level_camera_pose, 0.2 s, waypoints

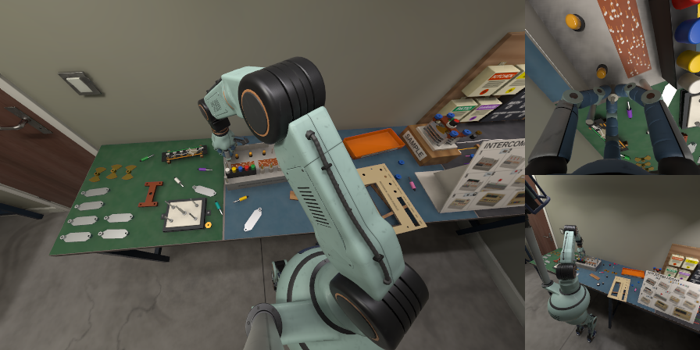R -149 621 455, 1 100 -1, -70 0 -71, 9, tips 0 -11 146, 11 6 145, -13 6 146. Base. Head -5 60. Camera 713, 0 87 50, 100 0 0
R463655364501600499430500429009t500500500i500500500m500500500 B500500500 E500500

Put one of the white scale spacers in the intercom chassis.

R463656364501600499429500429000t499506496i494496496m509496495 B500499500 E499499
